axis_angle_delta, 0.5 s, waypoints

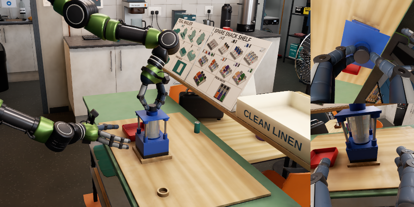R 425 -161 116, 96 0 -27, 0 -100 0, 126, tips 0 -75 146, 12 74 147, -12 74 147. L 549 -159 216, -1 0 -100, -97 -25 1, 25, tips 0 22 145, 12 -21 146, -12 -21 147. Base. Camera 166 -1206 644, 33 87 -35, 94 -35 1

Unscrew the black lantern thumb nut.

right position: 0.0 0.0 0.0; rotation: -0.94 -0.35 0.02 0.1; thumb: 0.0 0.0 0.0; index: 0.0 0.0 0.0; middle: 0.0 0.0 0.0
left position: 0.0 0.0 0.0; rotation: 0.00 -0.01 1.00 53.9; gripper: 0.7; thumb: 0.0 -1.4 -0.5; index: 0.0 1.0 -0.3; middle: 0.0 1.4 -0.5
base: 0.0 0.0 0.0
